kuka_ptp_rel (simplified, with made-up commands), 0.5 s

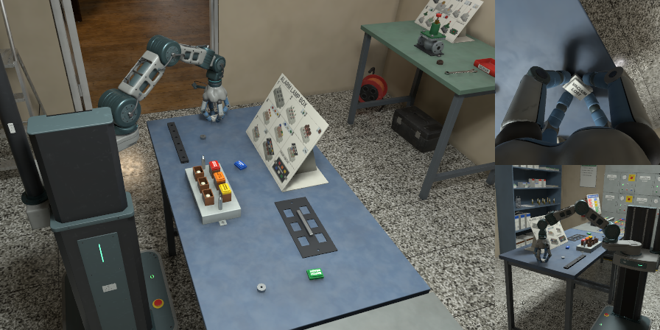R joints 60 1 48 75 0 57 22, 379 -561 20, 1 0 -100, 13 -99 0, 40, tips 0 -28 159, 25 0 157, 0 31 160, -25 0 157. Torso joints 594. Base. Camera -1292 -91 1045, 75 -29 -60, -33 -94 3

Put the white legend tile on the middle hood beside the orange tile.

PTP_REL {A1 -0.43, A2 0.31, A3 -2.15, A4 1.37, A5 0.02, A6 0.75, A7 1.62}
GRIP(24.9)
SET_thumb({thumb_x 0.0, thumb_y 5.3, thumb_z -2.7})
SET_index({index_x 1.1, index_y 0.0, index_z -2.7})
SET_middle({middle_x 0.0, middle_y -8.4, middle_z -4.4})
SET_ring({ring_x -0.1, ring_y 0.0, ring_z -2.9})
